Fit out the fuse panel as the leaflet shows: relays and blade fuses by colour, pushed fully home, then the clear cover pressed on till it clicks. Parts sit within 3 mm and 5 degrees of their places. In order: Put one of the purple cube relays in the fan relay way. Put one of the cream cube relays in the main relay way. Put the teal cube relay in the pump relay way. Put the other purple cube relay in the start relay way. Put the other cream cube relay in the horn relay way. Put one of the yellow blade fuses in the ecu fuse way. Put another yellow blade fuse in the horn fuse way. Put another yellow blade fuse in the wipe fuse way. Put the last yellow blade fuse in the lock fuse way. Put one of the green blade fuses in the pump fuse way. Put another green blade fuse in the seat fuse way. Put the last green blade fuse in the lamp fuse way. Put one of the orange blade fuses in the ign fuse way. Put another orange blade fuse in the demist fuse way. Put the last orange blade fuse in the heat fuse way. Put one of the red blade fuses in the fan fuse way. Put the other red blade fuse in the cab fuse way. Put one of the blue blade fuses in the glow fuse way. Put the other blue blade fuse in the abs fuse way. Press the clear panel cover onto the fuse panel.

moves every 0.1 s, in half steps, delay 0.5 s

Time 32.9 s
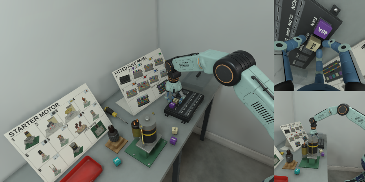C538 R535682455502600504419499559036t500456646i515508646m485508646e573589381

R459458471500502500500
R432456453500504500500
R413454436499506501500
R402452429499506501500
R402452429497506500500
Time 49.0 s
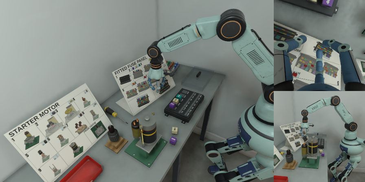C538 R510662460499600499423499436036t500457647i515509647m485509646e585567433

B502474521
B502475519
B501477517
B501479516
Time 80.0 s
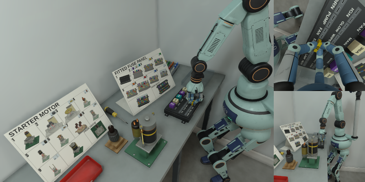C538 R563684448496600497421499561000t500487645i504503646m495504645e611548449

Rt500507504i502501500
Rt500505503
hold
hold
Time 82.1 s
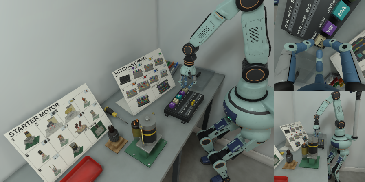C538 R559676486495600493418500558024t500478647i517510647m483510647e608549460

R490502622499496501500
R488502623500496503500
R482502620500496503500
R460502612499496501500
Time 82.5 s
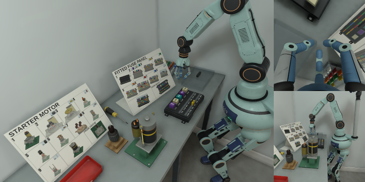C538 R557676513494599491417500556024t500478647i517510647m483510647e601555474

R437502599499496501500
R411502579499496501500
R397502556500496503500
R400508537
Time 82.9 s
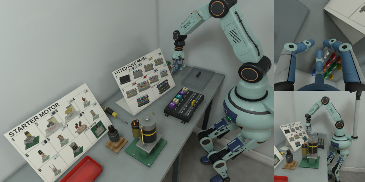C538 R553676540494599489415500553024t500478647i517510647m483510647e596564491

R418516526500498503500
R450524514
R479530506
R494520500
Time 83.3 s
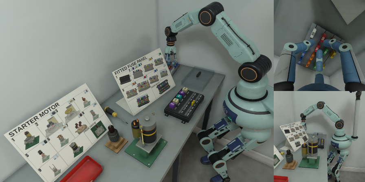C538 R538676560494599487413501550024t500478647i517510647m483510647e587581505

hold
R499500499
hold
R500502500
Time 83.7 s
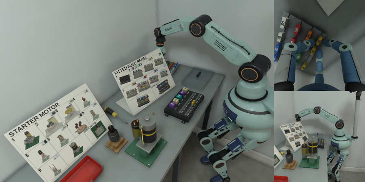C538 R523680564493599486413501549024t500478647i517510647m483510647e581594510

R500512500
R499524499
R499528499
R500524500
R500514500
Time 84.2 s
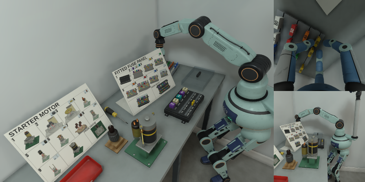C538 R523682564492599487413500549024t500478647i517510647m483510647e581594509

hold
hold
hold
Rt500505500i496498500m504498500
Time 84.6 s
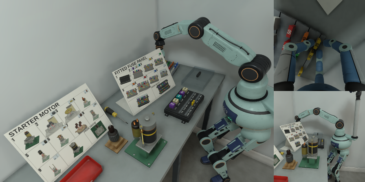C538 R523687564492599487413500549024t500478647i517510647m483510647e580596510

hold
Rt500505500i496498500m504497500
Rt500505500i495497500m505497500
Rt500505500
R500498500t500503500i495497500m505497500
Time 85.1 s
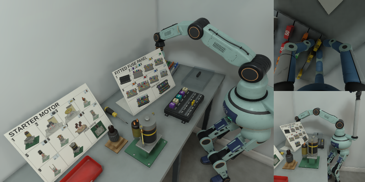C538 R523688564492599487413500549023t500479647i516509647m484509647e580596510

R500484500t500507496i492495495m508495495
R503462500t500521488i476485481m524485481
R511436496t500532477i465479465m534479465
R528418490t500534474i466478463m534478463
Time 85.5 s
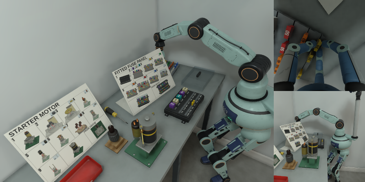C538 R523688564492599487413500549012t500484647i512507647m489507647e580596510

R560428478499502499500t500533475i467479463m534479462
R590452465t500532476i467479464m534479463
R597468442500502500500
R587478420500504500500t500531477m534478463
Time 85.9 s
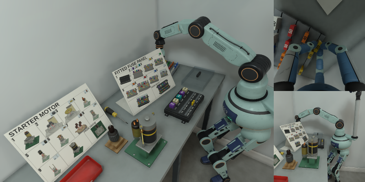C538 R524680564492599487413500549002t500487646i505505644m495505644e582592509

R557486396499504499500
R528494381
R511498373500502497500
R504498372500504497500
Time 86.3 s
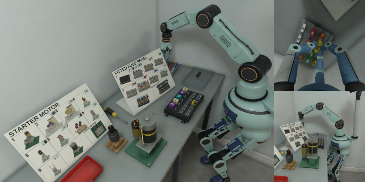C538 R541668556492599487414499550001t500489644i504506643m495505644e592572499

R502498371499504499500
R502498374
R502498371497502500500
R502498374497504500500
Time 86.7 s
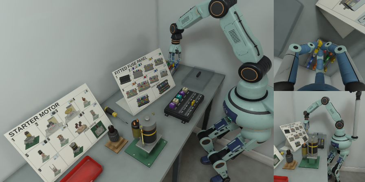C538 R549666532491599487415499552001t500489644i504506643m495505644e599558482

R501500372499504499500
R499500374
R499500374497502500500
R499502374499504501500
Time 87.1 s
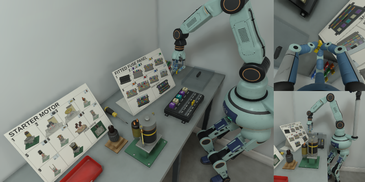C538 R550666504491599488416499555001t500489644i504506643m495505644e606550465

R497506374
R492512373497502500500
R489518373497502500500
R487522376497504500500
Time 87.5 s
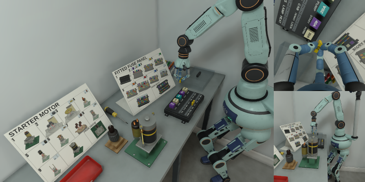C538 R551666476491599488418500557001t500489644i504506643m495505644e615546454

R488528390
R489534410
R492538445
R496536478
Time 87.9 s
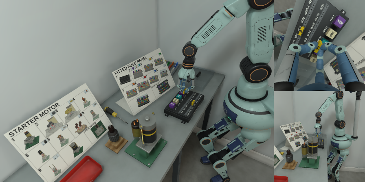C538 R551668449491599488419499558001t500489644i504506643m495505644e618545450

R497522495
R499508499500502500500
hold
hold
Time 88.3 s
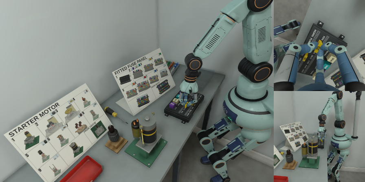C538 R549675430491599488420500560001t500489644i504506643m495505644e611548447

R500506497499496501500
R500512494499494504500
R500514497500496503500
R500512500
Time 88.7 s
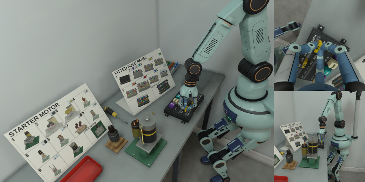C538 R549678429491599488420500560001t500489644i504506643m495505644e608549447

R500510500
R500508500
R500506500
hold
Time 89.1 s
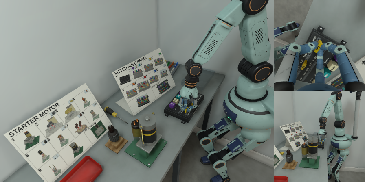C538 R549680428489599487419499558001t500489644i504506643m495505644e607549446

hold
R500498500
R500490500
R500492500499500501500
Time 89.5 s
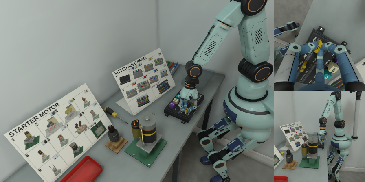C538 R549681428489599487419499558001t500489644i504506643m495505644e606550446

R501496501497502503500
R501498501497502503500
R500500500
hold
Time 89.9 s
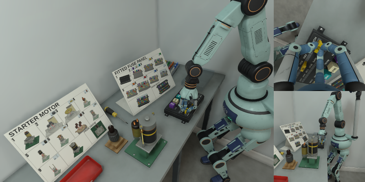C538 R549680428490599487418499558001t500489644i504506643m495506644e607549446

hold
R500502500501498499500
R500506500503498497500
R499510499
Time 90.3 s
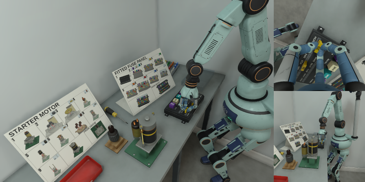C538 R549680428488598486419499559001t500489644i504506643m495506644e608549446

R500510500
R500506500
hold
hold
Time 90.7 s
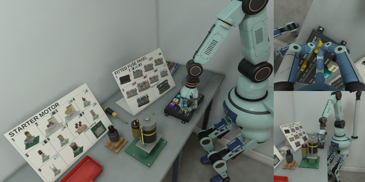C538 R549681428489598487419499558001t500489644i504506643m495506644e607549446

R501498501
R501490501
R500490500499500501500
R500496500497500503500
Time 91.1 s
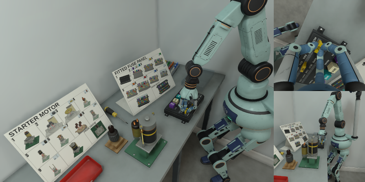C538 R549681428489599487419499558001t500489644i504506643m495506644e606550446

hold
hold
R500504500501500499500
R500508500
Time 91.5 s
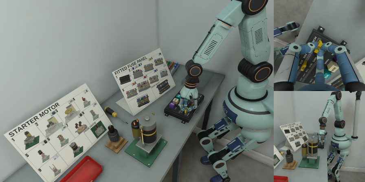C538 R549680428489598486419499558001t500489644i504506643m495506644e607549446

R500510500501500499500
R500510500
hold
hold
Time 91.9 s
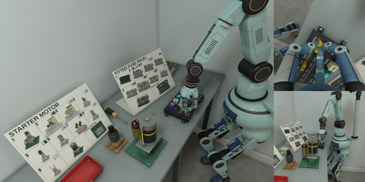C538 R549680428488598486419499558001t500489644i504506643m495506644e607549446

R500498500
R501490501
R501490501499500501500
R500496500497502503500
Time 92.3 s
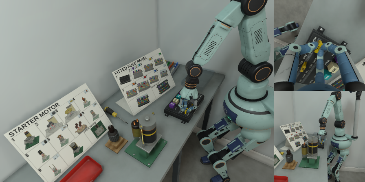C538 R549681428489598486419499558001t500489644i504506643m495506644e606550446

hold
hold
R500504500501498499500
R500508500503498497500
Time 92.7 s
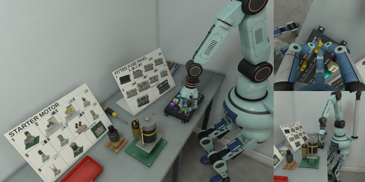C538 R549680428489598486419499558001t500489644i504506643m495506644e608549446

R499510499
R500510500
hold
hold
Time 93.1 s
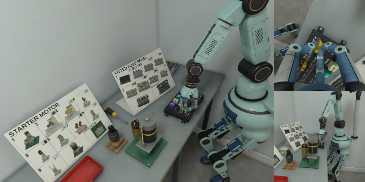C538 R549680428488598486419499558001t500489644i504506643m495506644e607549446

R500506500
hold
R500504500
R500498500
